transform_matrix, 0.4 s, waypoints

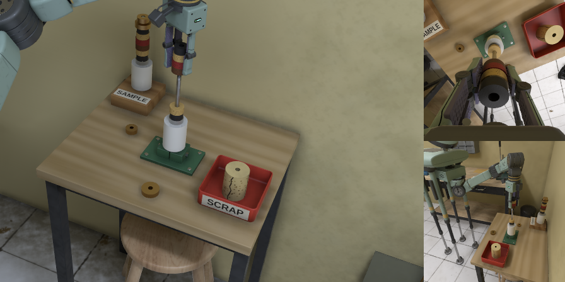R 772 -66 278, 0 0 -100, -19 -98 0, 35. Camera -56 -686 920, 66 41 -64, 59 -80 10
matrix: 0.982 -0.191 0.003 0.772 -0.191 -0.982 0.000 -0.066 0.003 0.000 -1.000 0.278; gripper: 0.035

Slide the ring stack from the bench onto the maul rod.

matrix: 0.982 -0.191 0.004 0.772 -0.191 -0.982 0.000 -0.066 0.004 -0.001 -1.000 0.268; gripper: 0.000
